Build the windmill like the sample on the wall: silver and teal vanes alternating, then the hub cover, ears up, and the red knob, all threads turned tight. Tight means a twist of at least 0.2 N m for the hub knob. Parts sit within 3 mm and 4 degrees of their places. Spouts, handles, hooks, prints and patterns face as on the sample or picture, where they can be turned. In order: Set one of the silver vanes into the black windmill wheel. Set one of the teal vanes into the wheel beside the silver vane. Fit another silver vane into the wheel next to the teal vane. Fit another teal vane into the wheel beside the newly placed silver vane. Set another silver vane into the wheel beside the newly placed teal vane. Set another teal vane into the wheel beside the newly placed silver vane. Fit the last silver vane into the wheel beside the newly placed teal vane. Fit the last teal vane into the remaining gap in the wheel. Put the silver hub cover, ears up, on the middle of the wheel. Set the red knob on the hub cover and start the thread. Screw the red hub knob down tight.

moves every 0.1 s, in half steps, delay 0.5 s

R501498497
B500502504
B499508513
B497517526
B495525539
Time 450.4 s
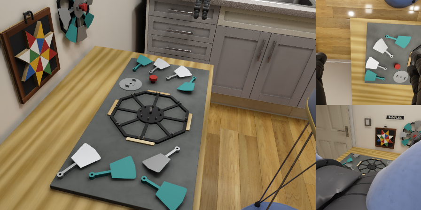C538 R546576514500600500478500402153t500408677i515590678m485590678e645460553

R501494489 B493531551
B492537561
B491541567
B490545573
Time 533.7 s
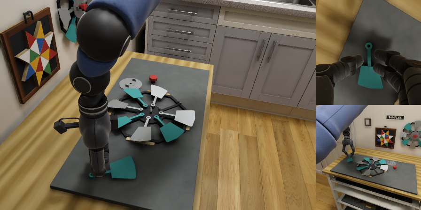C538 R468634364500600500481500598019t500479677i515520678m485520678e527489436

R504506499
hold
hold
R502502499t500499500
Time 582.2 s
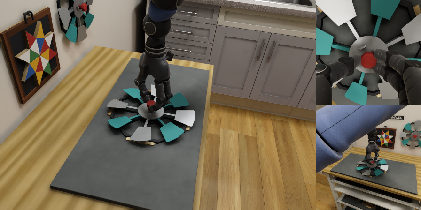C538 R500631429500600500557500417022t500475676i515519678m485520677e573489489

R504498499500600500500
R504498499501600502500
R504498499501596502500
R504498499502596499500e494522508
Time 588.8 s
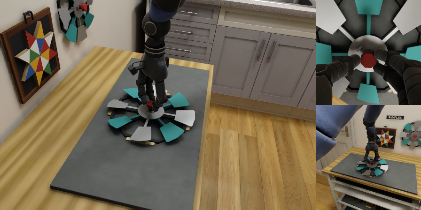C538 R500630428500600500454500589024t500474677i515520679m485521679e568465466

R502496499501598502500i500490496
R502498499501600502500e501532529
R502496499501598502500i500491497
R502496499500598500500
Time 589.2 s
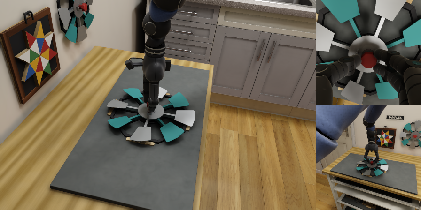C538 R500631428500600500510500600022t500476677i515520678m485521678e569469471

R504496501500598500500
R504498499502598499500
R504498499502594499500e495528516
R504496499501596502500
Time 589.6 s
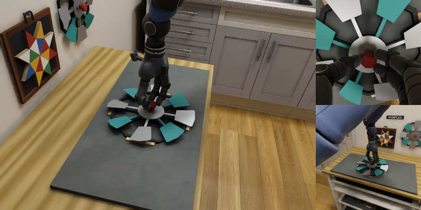C538 R500631428500600499574501567022t500476677i515520678m485520678e571475478

R504496499501596502500
R504498501500596500500
R504498499500596500500e497528518
R504496499500596500500
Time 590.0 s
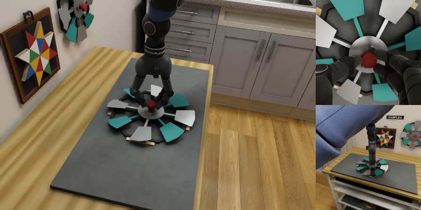C538 R500631429500600500600500500022t500476677i515519678m485520678e572482483

R504498499502596499500
R504498499501596502500
R504498499501596502500
R504498499500596500500
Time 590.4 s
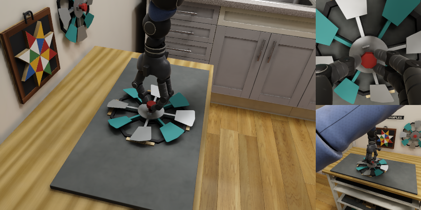C538 R500631429500600499575500434022t500476677i515519678m485520678e573487488

R504498499500596500500e497526511
R504498499500596500500
R504496499503598501500
R504498499503598501500
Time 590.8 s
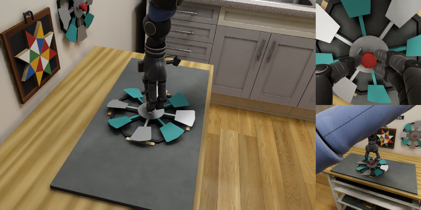C538 R500631429499600500513500401022t500476677i515520678m485520678e574494492

R503498497500596500500
R503498497500596500500
R504498499501596502500
R504498499501596502500e499524509
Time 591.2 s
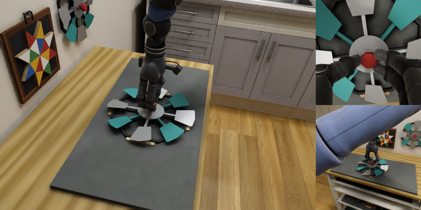C538 R500631429500600500444500417022t500476677i515520678m485521678e574499495

R504498499500584500500
R504498499500564500500
R502498499500540500500
R502498499502518499500
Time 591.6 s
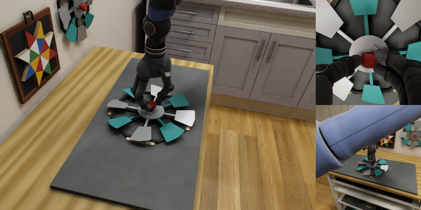C538 R500631428500600500403500474022t500476677i515520678m485521678e574505498

hold
hold
R504496499500500500500t500508497i500494498m500494498
Rt500502499i500498499m500498499
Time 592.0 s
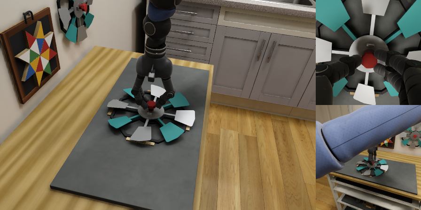C538 R500631428500600499402500522021t500477677i515519678m485521678e574508499

R502498499500500500500t500499500i500501500m500501500
R502498499500494500500t500498500i500502500m500502500
R504496501500480500500t500497500i500504500m500503500
R503498501500464500500t500496500i500506500m500504500
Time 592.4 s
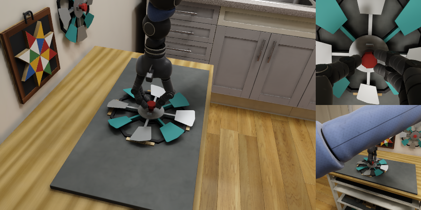C538 R500631428500600500403500523021t500477677i515520678m485521678e573507498

R502498499500438500500t500496500i500508500m500505500
R502496499500416500500
R502494499500406500500i500503500m500502500
R502496499500404500500i500499500
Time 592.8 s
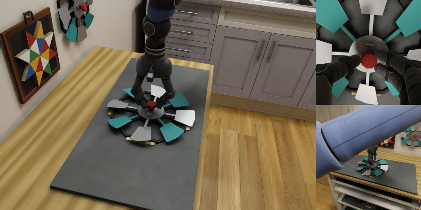C538 R500631428500600500401500516026t500474677i515522678m485524678e574507498

R502496499500406500500i500499500
R502496499499404498500e498476488
R501496497499404498500
R502496499500404500500
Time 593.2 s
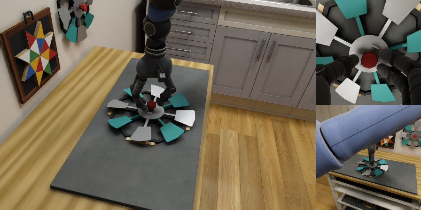C538 R500631429500600500409500460036t500470677i515529678m485528678e574503497

R502498499500404500500
R502496499500404500500
R502496499499406498500e497476484
R502496499499404498500
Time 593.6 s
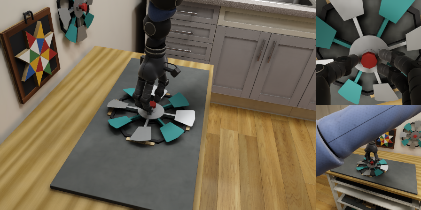C538 R500631429500600500457500410036t500470677i515528678m485528678e573497494

R501496497500404500500
R501496497498404501500
R502496499500404500500
R502496499500406500500e494474481
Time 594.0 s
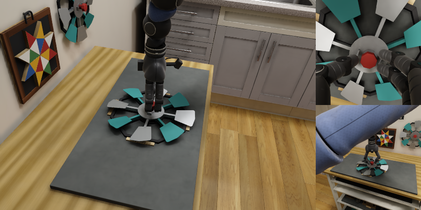C538 R500631429500600500519500402036t500470677i515528678m485528678e573494492

R502496499500402500500
R501496497500400500500
R501498497499402498500
R502496499499404498500
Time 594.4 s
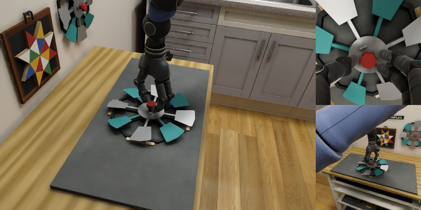C538 R500631429500600500584500446036t500470677i515528678m485528678e573487487

R502496499498404501500e497478478
R504494499498400501500
R503494497500402500500
R502496499500402500500
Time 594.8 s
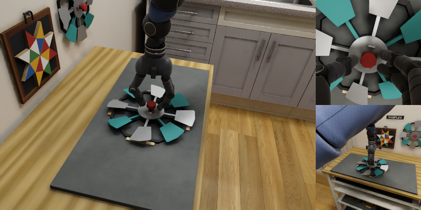C538 R500631428500600500599500517036t500470677i515528678m485528678e571480482

R502498499500404500500
R502496499500420500500
R504496499500442500500
R504496499500470500500
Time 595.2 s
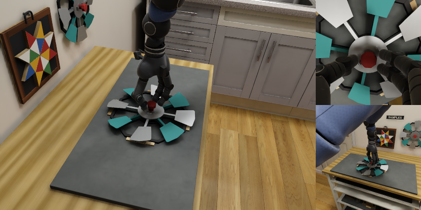C538 R500631428500600500562500578036t500470677i515528678m485528678e571474476

R504496499500490500500
hold
R502498499
Rt500505500i500496500m500496500
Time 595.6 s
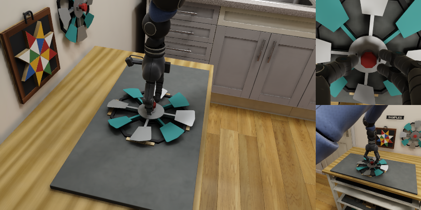C538 R500631428500600500508500600036t500470677i515528678m485528678e570470471

Ri500495500m500495500
R502496499500502500500t500505500i500495500
Rt500501500i500495500m500495500
R502496499500502500500i500495500m500495500
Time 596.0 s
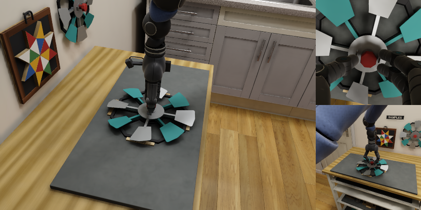C538 R500631428500600500503500600036t500470677i515528678m485528678e570469471

R502496499500504500500t500500499i500495500m500495500
R504496499500508500500i500495500m500499500
R503496497500518500500t500510497i500495498m500495498
R501498497501530502500t500520493i500489495m500488495
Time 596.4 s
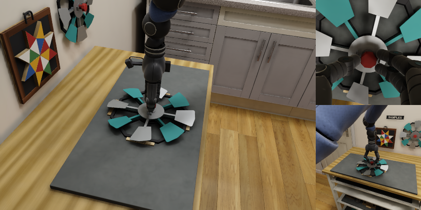C538 R500631428500600500504500600027t500474677i515523678m485523678e569470471

R502498499501554502500t500523491i500485493m500484494e499518515
R502496499500578500500t500519493i500487495m500486495
R502496499500592500500t500521492i500486494m500484494
R506496500501592502500t500523491i500486494m500481493
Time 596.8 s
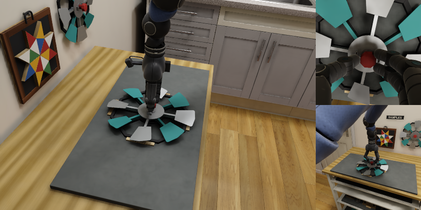C538 R500631428501600500512500599023t500474676i515519678m485520678e570470472

R510496499501574502500i500488495m500479492
R510496497500554500500i500491496m500477492
R511496494500530500500i500494497m500477491e495510504
R510496493e493504498
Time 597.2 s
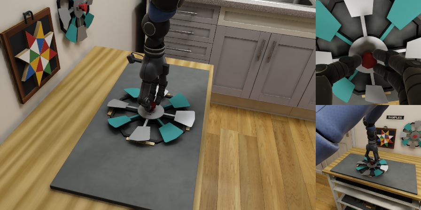C538 R499631428500600500558500581020t500477676i515516677m485522678e570474476

hold
R510496493499506498500i500492495m500479492
hold
hold
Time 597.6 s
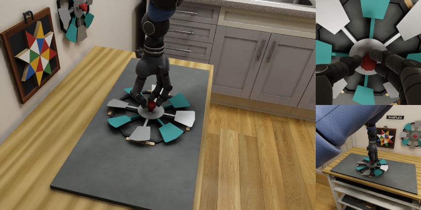C538 R499631429499600500584501554017t500477676i515511676m485523678e572477479

R510496493500504500500t500517493i500494496m500484495
R510496493500502500500t500506498i500498499m500494499
Rt500499500i500501500m500501500
R510496493500498500500t500498500i500502500m500502500
